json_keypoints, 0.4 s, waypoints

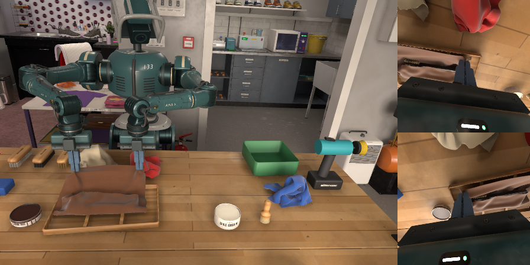R 580 -120 99, 10 1 -99, -13 99 0, 2. L 557 84 99, 3 1 -100, -5 100 0, 2. Base. Camera 1351 229 604, -90 5 -43, 3 100 6
{"right": {"points": [567.6, -121.5, 218.7, 581.5, -131.2, 99.4, 578.6, -109.3, 99.4]}, "left": {"points": [554.4, 82.9, 219.3, 557.0, 94.3, 99.4, 557.9, 72.8, 99.3]}, "base": [0.0, 0.0, 0.000]}

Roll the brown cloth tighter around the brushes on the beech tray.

{"right": {"points": [592.8, -117.1, 243.5, 608.4, -127.3, 124.3, 605.7, -103.4, 124.4]}, "left": {"points": [583.5, 87.8, 244.6, 588.2, 99.0, 124.8, 589.0, 78.7, 124.7]}, "base": [0.0, 0.1, 0.000]}
